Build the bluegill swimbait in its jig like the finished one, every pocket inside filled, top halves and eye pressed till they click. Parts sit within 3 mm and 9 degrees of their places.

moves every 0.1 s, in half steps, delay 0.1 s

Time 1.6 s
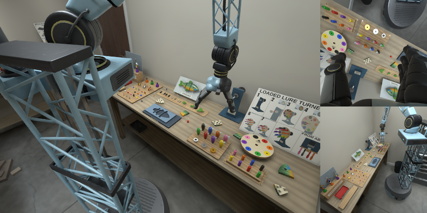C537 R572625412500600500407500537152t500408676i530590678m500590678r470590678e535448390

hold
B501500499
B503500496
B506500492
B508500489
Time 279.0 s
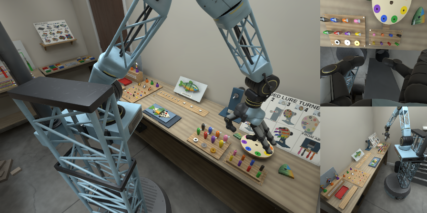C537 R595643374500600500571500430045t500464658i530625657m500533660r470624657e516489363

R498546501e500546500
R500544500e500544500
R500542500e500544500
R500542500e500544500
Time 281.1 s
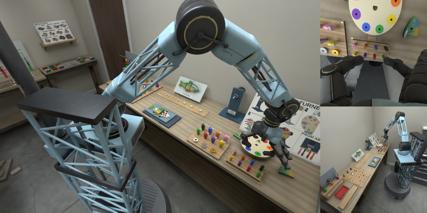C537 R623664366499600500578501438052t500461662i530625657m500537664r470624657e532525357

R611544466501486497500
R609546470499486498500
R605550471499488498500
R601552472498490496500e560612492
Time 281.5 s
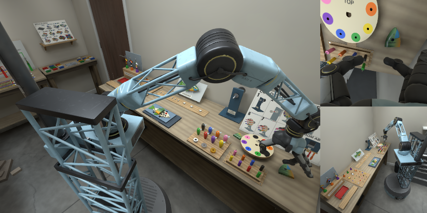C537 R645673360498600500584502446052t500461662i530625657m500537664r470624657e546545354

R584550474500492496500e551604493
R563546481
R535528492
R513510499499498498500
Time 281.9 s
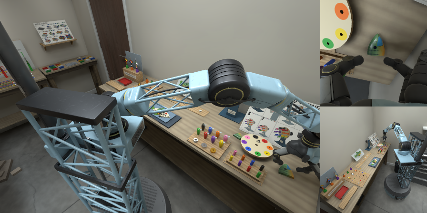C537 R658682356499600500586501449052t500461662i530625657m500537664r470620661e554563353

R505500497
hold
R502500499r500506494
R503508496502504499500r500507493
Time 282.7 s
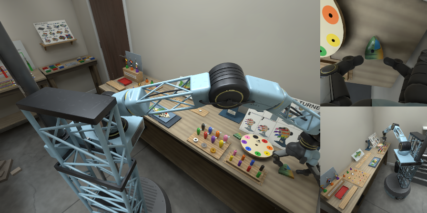C537 R659687356500600499581499441052t500461662i530625657m500537664r470619662e555566355

R504540491r500509491
R502534492r500512488
Ri500502498r500513487
Rr500514486
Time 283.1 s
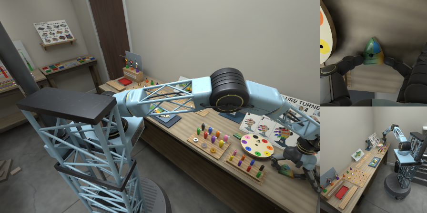C537 R659693355501600499579499438052t500461662i530624658m500537664r470618663e557569355

Ri500502498r500515485
R503502494t500499500i500501499r500516485
Rt500503499i500500499m500495498r500513488
R503502494i500499501m500494498r500506494
Ri500499501r500504497
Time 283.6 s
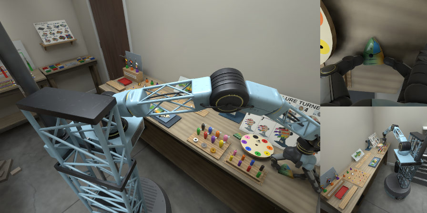C537 R659693355501600499579499438051t500461661i530621660m500536664r470618663e557569355

Rr500501499
Ri500499500r500501499
R502502499t500504499i500499501r500501499
Rt500505498i500498501m500493498r500501499
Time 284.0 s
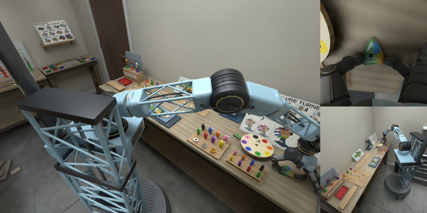C537 R660693355500600500579499438052t500461661i530620661m500536663r470614665e557570355

Ri500496503m500492498r500501500
hold
R498502501t500507498i500495503m500490497r500499500
Ri500496503r500503497
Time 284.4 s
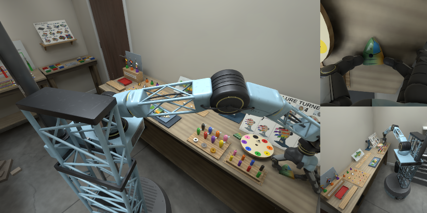C537 R660693355500600500579500438051t500461661i530616664m500536663r470614666e557570355

Rt500508497i500496503m500489496r500502498
R498496501m500488496r500498501
R498484501
R499474503t500510497i500498502m500486496r500496503
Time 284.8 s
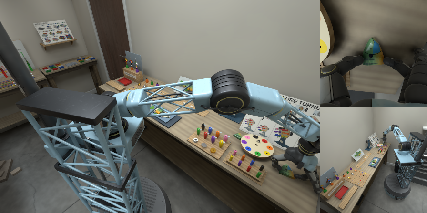C537 R660692355500600500579500439051t500461661i530612667m500536663r470612666e557570355

R499468503
R498468501t500511496i500497502m500484495r500497502
R500468500i500499500m500483494
R500474500t500511496m500482494r500497501
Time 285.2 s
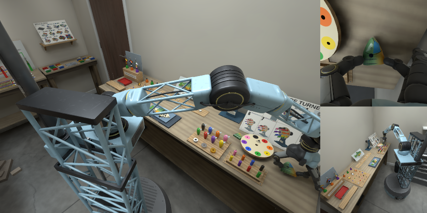C537 R659686355500600500579500439051t500462661i530609669m500537664r470609669e555566355

R500486500t500512496i500498501m500481493r500498501
R499496498
Rt500513495i500496502m500479492r500498501
hold
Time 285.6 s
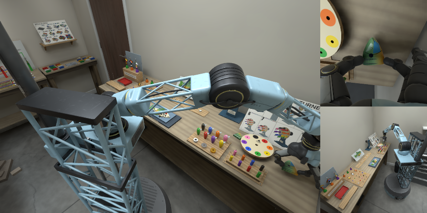C537 R660684355500600501579500439051t500462661i530606670m500536664r470606670e555565355

R498496501t500514494i500497502m500478491r500497502
R492480507500496500500e493482495
R482460517500490500500t500515494i500497502m500476491r500498502e482458496
R456450536500476500500e468428495
R430454555502460499500t500516493i500497501m500475489r500497501
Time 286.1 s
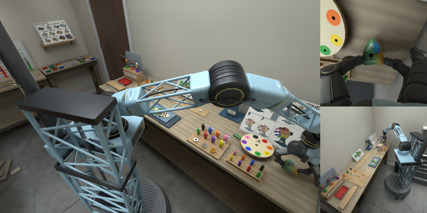C537 R657679357500600500582500442051t500462661i530604672m500536664r470604672e552557354

R411460570504446498500
R401466577504436500500t500517493i500498501m500473489r500497501
R399474581505430502500
R399478578505426502500t500518492i500498502m500471488r500498501e454438482
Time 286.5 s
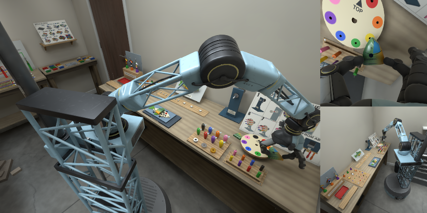C537 R639672371501600502598499478051t500462661i530601673m500536664r470601673e541538353

R403482577505422502500e458450478
R403484577506418503500t500520491i500497502m500470486r500497502e463460479
R406488577505416504500e471470484
R406490575505416504500m500469486r500497502e475476484
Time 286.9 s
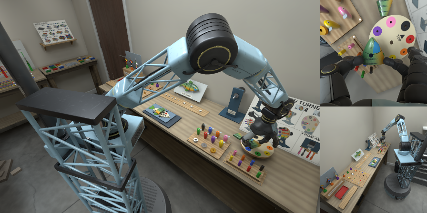C537 R619668387498600505595500533051t500462661i530599675m500536664r470598674e533528350

R408490574506416506500e481482486
R410492573506414506500e487488489
R411494574504414507500e492494493
R410496573504412507500
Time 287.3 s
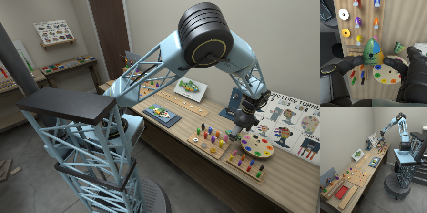C537 R601667401493600505559500580051t500462661i530598675m500536664r470596676e530525349

R410496573501412506500t500521490i500499500r500498500
R412496572501412506500e504500511
R411498574499412507500i500498500r500499500e509504516
R413500571499412507500i500497501e513506520
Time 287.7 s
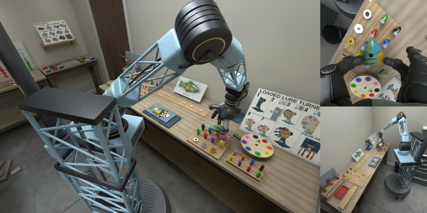C537 R583666416488599499501501600051t500462661i530597675m500536664r470594676e530524351

R413500573499412507500e515504531
R411500574498414505500e516504537
R408502574498414505500e515506544
R406504575497414504500e517506552
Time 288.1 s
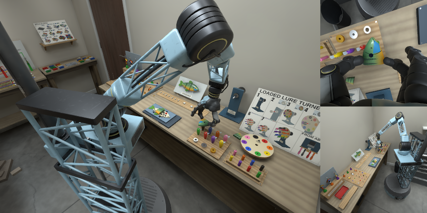C537 R565666430488599490443501582051t500462661i530594676m500536664r470594676e533524358

R406506575496414505500e518506561
R405506576495416503500e519508567
R405508576495418503500e517510573
R403508577496420502500e517510580
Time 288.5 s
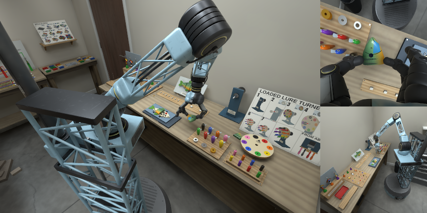C537 R546667445495598481406502535051t500462661i530594676m500536664r470594676e536526372

R401512577496422502500e514512588
R399514578496424500500e512516596
R398518579497426499500e510522604
R397522578497430499500e506524611
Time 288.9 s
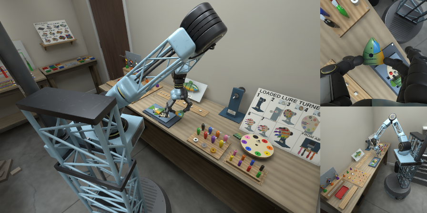C537 R526670461506597477402502480051t500462661i530594676m500536664r470594676e539529391

R399528574497438499500e504530614
R410534568497448499500e501536609
R432540551500462500500e503538588
R458542532500478500500e505536563
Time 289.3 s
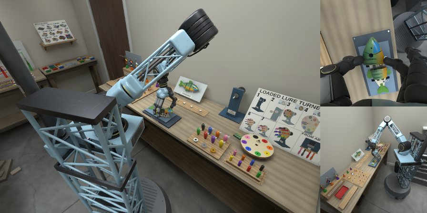C537 R507676476516597480419501442051t500462661i530594676m500536664r470594676e539536413

R481528515501490502500
hold
hold
hold
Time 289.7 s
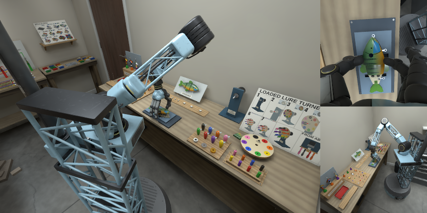C537 R503681479517597481423501436051t500462661i530594676m500536664r470594676e540539417

R500500500
R499504498
R499508498499498498500
R499514498
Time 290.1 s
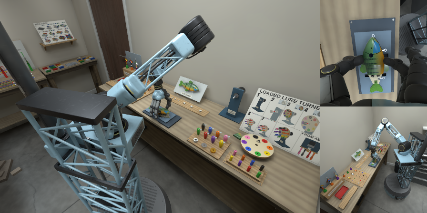C537 R503681478517597481423501436051t500462661i530594676m500536664r470594676e540539418

R499514498500496500500
R498514496
R499514498
R498512501
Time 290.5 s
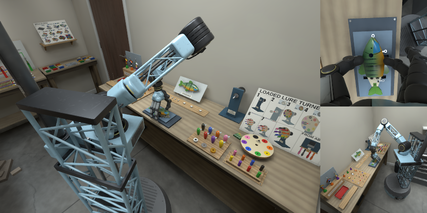C537 R503684478518597481424501435051t500462661i530594676m500536664r470594676e541541419

hold
hold
hold
hold
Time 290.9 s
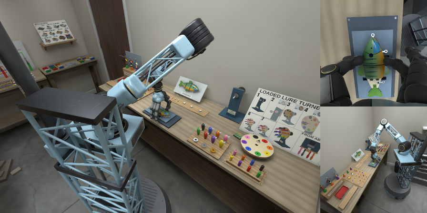C537 R503685478518597481424501435051t500462661i530594676m500536664r470594676e541541420

R500502500
R500504500
hold
hold
hold
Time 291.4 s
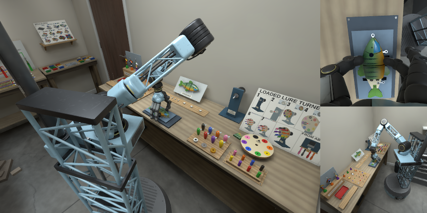C537 R503686478518597481424501435050t500462661i530594676m500536664r470594676e541542420

hold
hold
hold
hold
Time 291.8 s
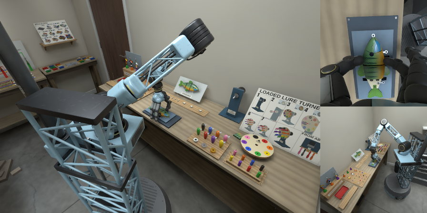C537 R503686478518597481424501435050t500462661i530594676m500536664r470594676e541542420

Rt500517493m500473489
Rt500508497m500488496
Rt500500501m500500501
Rm500501501
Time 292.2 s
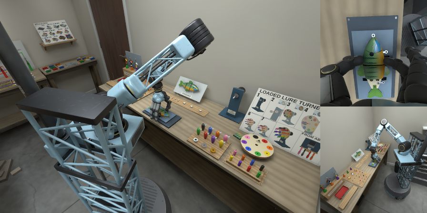C537 R503686478518597481424501435051t500462661i530594676m500536664r470594676e541542420

Rt500499502m500501503
Rt500499503m500502503
Rt500499502i500502499r500502499
R509484495500502500500
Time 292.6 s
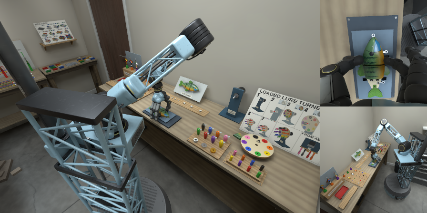C537 R503686478518597481424501435054t500461663i530594676m500538667r470594676e541542420

R524462489500504500500e497472461
R556450474500510500500i500506497r500506497e502464428
R586456462500518500500t500499500i500517491r500517491e505466406
R610468451501526502500t500498500i500520488r500520488e506474396
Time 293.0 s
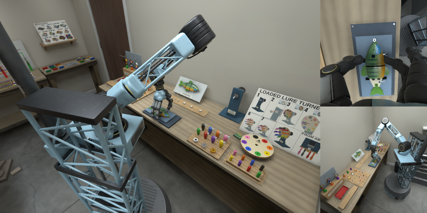C537 R510678475517597481421501438054t500461665i530599674m500538667r470599674e541535408

R619474446503530501500i500518488m500501500r500515490e505480394
R622478444503532501500i500513490r500512491e505488401
R624484443503536501500i500508493r500508494e505494410
R625488445503538501500i500505496r500506496e504500420
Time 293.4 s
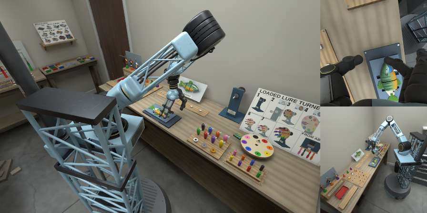C537 R534673464511597479410501456057t500459664i530621660m500539667r470619661e542533387

R625490445502540499500r500504497e506506428
R626492442502540499500e507514434
R626494442502540499500e508516441
R626498442503540501500e509522447
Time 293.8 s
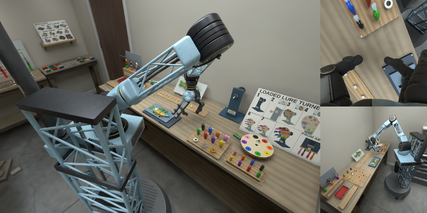C537 R559671452504598479401501483057t500459664i530625657m500539667r470625657e543535373

R624500443503540501500e512526455
R624504443502540499500e513530461
R624506443502538499500e517534468
R624510443501536497500e519540473
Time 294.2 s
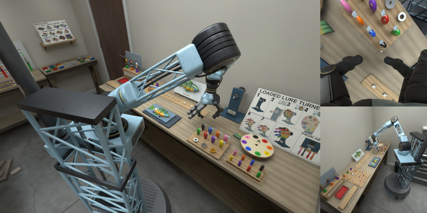C537 R584672441497598480401499511057t500459664i530624657m500539667r470625657e546542364

R623512446503534496500e520542478
R620520445503530496500e524550485
R615528448504526498500e526556490
R591542459501518497500e526556497
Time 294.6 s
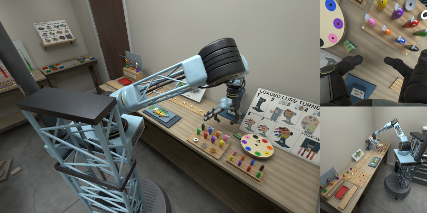C537 R609675429493598484406499534057t500459664i530624657m500539667r470625657e551552361

R560556472499512498500e524554503
R528544489
R510522497
hold
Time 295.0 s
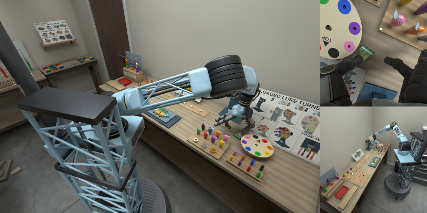C537 R620683424492598484409499541057t500459664i530624657m500539667r470625657e555560361

R496498502501500497500
hold
hold
R498504501t500503496m500497496
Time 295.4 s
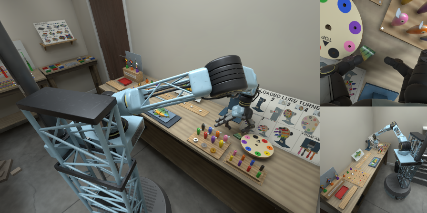C537 R620683424493599484409500541057t500459664i530624657m500539667r470625657e555560361

R498508501t500506493m500494493
R500510500t500509494m500491494
R500508500t500509497m500490497
R500508500t500507499m500490499
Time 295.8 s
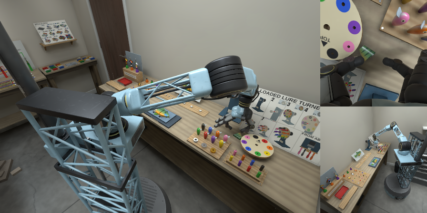C537 R620685424493599484409500541042t500466658i530624657m500532661r470625657e555561361

R498510501t500505500m500490499
R500510500t500504501m500493500
R500510500t500505501m500495500
R500508500t500508500m500495500
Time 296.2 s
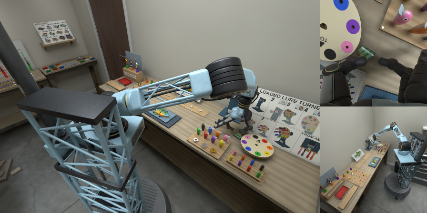C537 R620687424493599484409500541025t500472658i530624657m500521660r470625657e555562361

R500508500t500500499m500497499
R500508500t500506496i500498502m500487493r500497503
R499510498t500501500i500500499m500499500r500499500
R499514498t500504501r500500499
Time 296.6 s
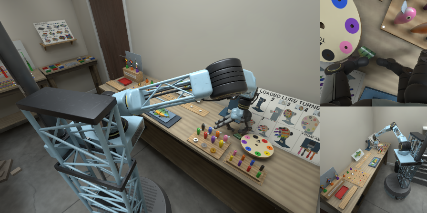C537 R620689424493599484409500541011t500477656i530624658m500512657r470624658e556563362

R499516498t500503502r500502498
R500514500t500506497i500501499m500491496r500498502
R497508504t500501500i500505496m500501501r500501500
R488504511t500501500i500503497
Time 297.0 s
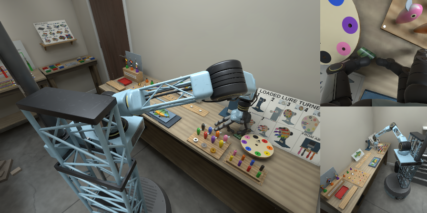C537 R620692424493599484409500541006t500482657i530619662m500511658r470623658e556564362

R477500520i500505496e499498503
R462500530t500499502i500505496e497490506
R451502539e496486514
R443500545i500503497e497482520
